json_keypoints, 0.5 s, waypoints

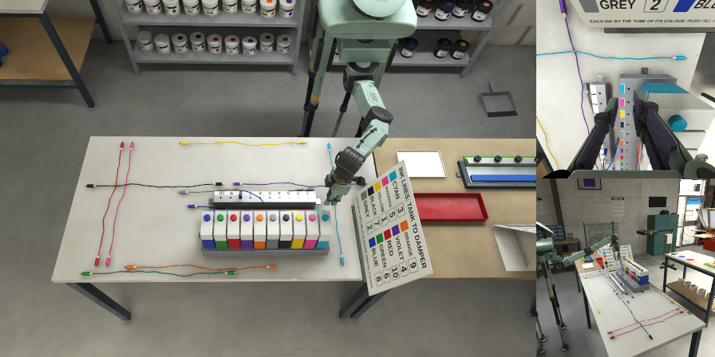R 845 -198 200, 0 -9 -100, 100 -1 0, 24. Base. Camera 1486 -479 1434, -51 4 -86, 3 100 3
{"arm": {"points": [844.5, -187.2, 319.8, 822.8, -198.1, 200.3, 866.3, -198.4, 200.3]}, "base": [0.0, 0.0, 0.000]}

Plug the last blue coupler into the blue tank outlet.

{"arm": {"points": [844.5, -188.0, 319.6, 822.8, -198.7, 200.0, 866.4, -199.1, 200.1]}, "base": [-7.5, -60.1, 0.000]}
